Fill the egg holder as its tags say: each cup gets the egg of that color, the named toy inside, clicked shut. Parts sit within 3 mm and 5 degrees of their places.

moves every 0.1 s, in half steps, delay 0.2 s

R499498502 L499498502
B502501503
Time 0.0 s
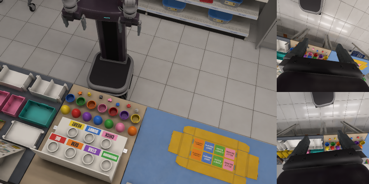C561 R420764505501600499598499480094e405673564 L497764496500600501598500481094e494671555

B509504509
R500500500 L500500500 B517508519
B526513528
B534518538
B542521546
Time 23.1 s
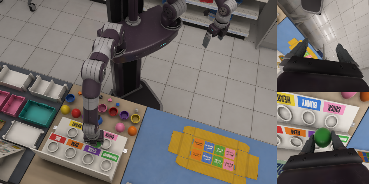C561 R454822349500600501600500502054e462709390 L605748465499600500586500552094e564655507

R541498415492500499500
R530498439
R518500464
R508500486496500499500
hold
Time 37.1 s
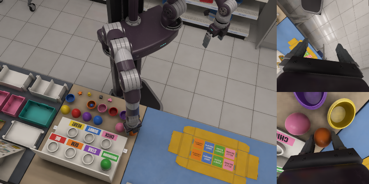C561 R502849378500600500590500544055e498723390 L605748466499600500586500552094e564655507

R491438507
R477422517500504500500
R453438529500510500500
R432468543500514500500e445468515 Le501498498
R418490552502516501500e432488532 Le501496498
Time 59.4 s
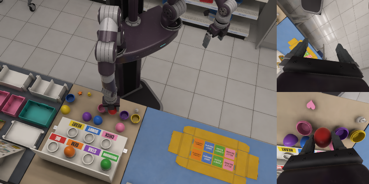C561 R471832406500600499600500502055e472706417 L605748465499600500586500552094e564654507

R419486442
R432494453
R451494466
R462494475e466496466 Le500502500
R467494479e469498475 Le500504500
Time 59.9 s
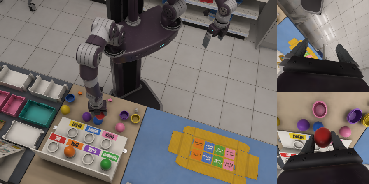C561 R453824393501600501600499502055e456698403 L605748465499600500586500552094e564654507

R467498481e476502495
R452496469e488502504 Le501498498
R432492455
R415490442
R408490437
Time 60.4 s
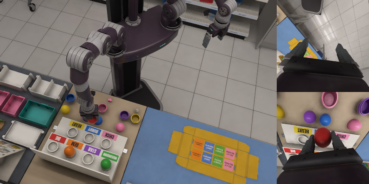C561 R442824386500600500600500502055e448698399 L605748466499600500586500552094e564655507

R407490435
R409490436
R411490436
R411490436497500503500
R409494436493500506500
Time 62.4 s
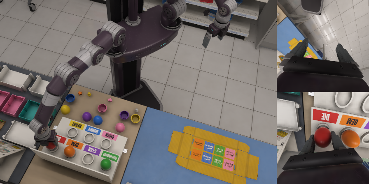C561 R392825351497600496600503502055e429730400 L605748466499600500586500552094e564654507

hold
hold
hold
R501496503
R500484504
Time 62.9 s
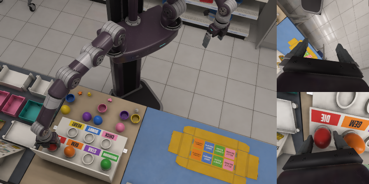C561 R392829351497600496600503503068e429735400 L605748466499600500586500552094e564654507

R500466511
R505442527
R513426545501500498500
R524440571504500495500
R537468593507500494467
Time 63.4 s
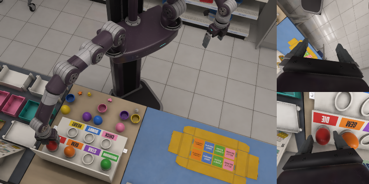C561 R393821354497600496600504503068e429725401 L605748465499600500586500552094e564654507

R545496602507496494500
R545510602506492496500
R545520602505490498500
R546524599503488499500
R546526599501486498500
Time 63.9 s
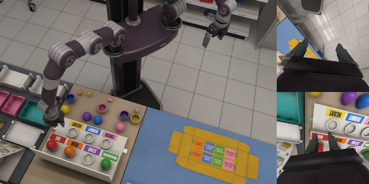C561 R402818378500600499600500506035e428704407 L605748466499600500586500552094e564654507

R546526599501486498500
R544526598501486498500
R544526598501486498500
R547526597500486500500
R545524596500488500500
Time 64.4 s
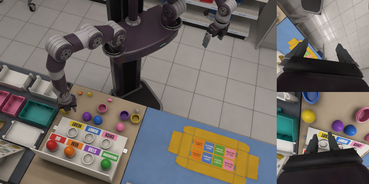C561 R414825403500600500598500519035e426700413 L605748466499600500586500552094e564654507

R547526597501488498500
R546526594500486500500
R544526592502486501500
R540522586502488501500
R530516567500492500500
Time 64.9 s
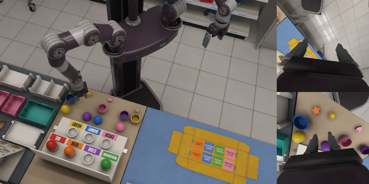C561 R425833428500600499595500531035e418705421 L605748466499600500586500552094e564654507

R520510544500494500500
R511506521
hold
hold
hold
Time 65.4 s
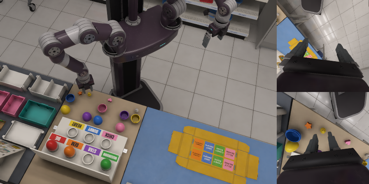C561 R431836441500600500593500536035e411713429 L605748466499600500586500552094e564654507

hold
hold
R501508503
R501522503
R501538503
R501544503
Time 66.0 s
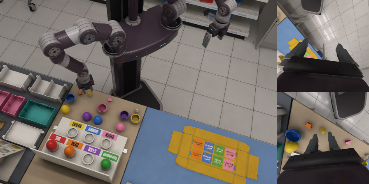C561 R431837440500600500593500536035e411714429 L605748466499600500586500552094e564654507

R501534503
R501520503
hold
hold
hold
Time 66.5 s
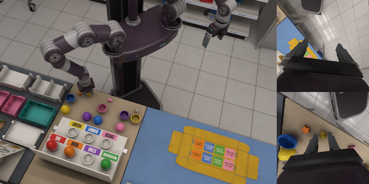C561 R431846441500600500593499536035e409724429 L605748466499600500586500552094e564654507

R502498501500500500473
hold
hold
hold
R500494500
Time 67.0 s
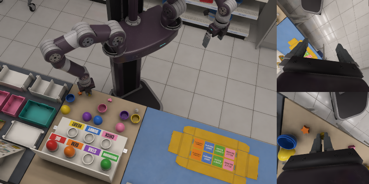C561 R431846441500600500593499536012e409724429 L605748466499600500586500552094e564654507

R500482500
R506460496
R512436490500502500500
R528438472500510500500
R547460449500518500500
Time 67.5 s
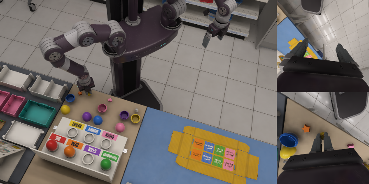C561 R431842440500600500593500536012e410720429 L605748466500600500586500552094e564654507

R562482434500524500500
R566494427500526500500
R566498427501524498500
R563498430499522497500
R552498443498520499500
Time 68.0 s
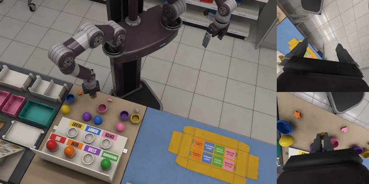C561 R443833427499600501598501521012e429710409 L605748466500600500586500552094e564654507

R536498462498514499500
R521498478
hold
hold
R499498502500502500500
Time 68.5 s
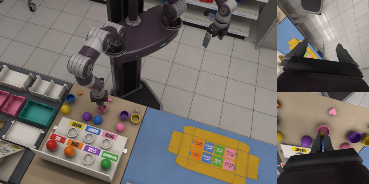C561 R454833414500600501600500506012e448708397 L605748465499600500586500552094e564654507

hold
hold
R501512503
R501526503
R501534503498500499500
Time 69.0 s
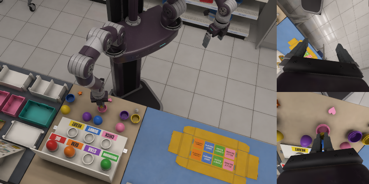C561 R454833413500600501600500505012e448708397 L605748466499600500586500552094e564654507

R501534503
R501526503
R501514503500500500510
hold
hold
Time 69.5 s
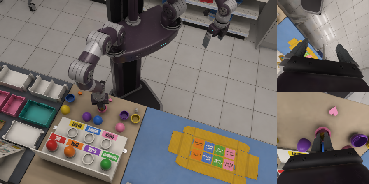C561 R454841413500600500600500505012e447717395 L605748465499600500586500552094e564654507

hold
hold
hold
R500496500
R502486501
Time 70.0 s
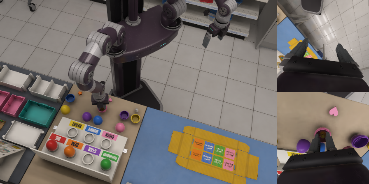C561 R455842414500600500600500505022e447717395 L605748466499600500586500552094e564654507

R506474496500498500540
R523470479500492500540
R542472458500484500518
R559482441500478500500
R564492432500476500500
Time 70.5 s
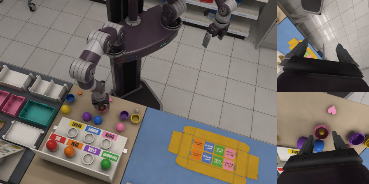C561 R456837411500600500600500508062e451713395 L605748466500600500586500552094e564654507

R567500429500476500500
R567500431500476500500
R565500435499476497500
R558498438499478497500
R544498452498484499500
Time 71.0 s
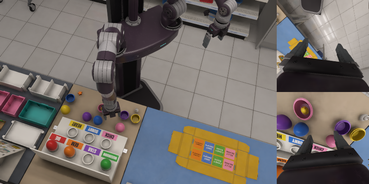C561 R473835394499600501596500528071e474708391 L605748465499600500586500552094e564654507

R528500472500490500500
R511500487
R501498496498498499500
hold
hold
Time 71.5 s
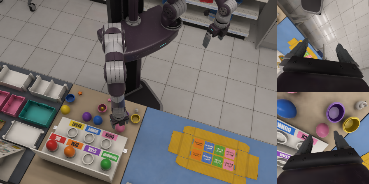C561 R483835383500600501592500540071e483709390 L605748465499600500586500552094e564654507

hold
hold
hold
hold
R499498504
hold
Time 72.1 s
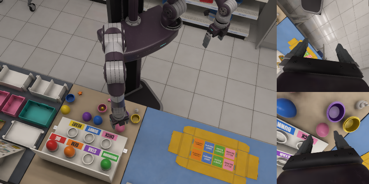C561 R483835383500600500592500540071e483708390 L605748465499600500586500552094e564654507

hold
hold
R499508502
R499518502
R499534504
R499548502
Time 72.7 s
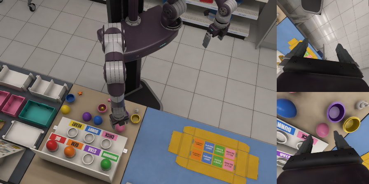C561 R483836383500600500592500540071e483709390 L605748465499600500586500552094e564654507

R499550502
R499542502500500500500
R499528502
R499514502
R499504502
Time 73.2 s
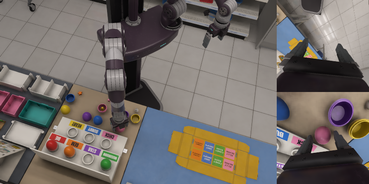C561 R483847383500600501592500540071e483720388 L605748465499600500586500552094e564654507

hold
hold
R499498502500500500473
hold
hold
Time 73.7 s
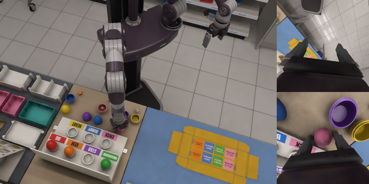C561 R483850383500600501592500540071e483722387 L605748466499600500586500552094e564654507

hold
R501496503
R501482503
R499464504
R492436510500502500500
R481420521500506500500
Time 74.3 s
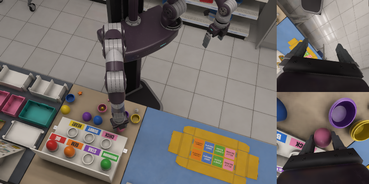C561 R483848383500600501592500540055e483721387 L605748465499600500586500552094e564654507

R457438546500516500500
R436466568500526500500
R425486579502530501500
R424492582502532501500
R426494583502532501500
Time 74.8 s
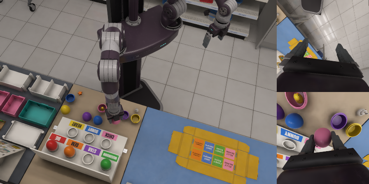C561 R475834392501600500595500530055e475707391 L605748466499600500586500552094e564654507

R430492576500528500500e403506519 Le500502500
R446494559499522502500
R465498540501514503500
R483498521
hold
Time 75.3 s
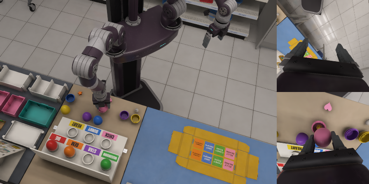C561 R457832411501600500600499505055e451707396 L605748466499600500586500552094e564654507

R501498503500502500500
hold
R499500502500500500500
hold
hold
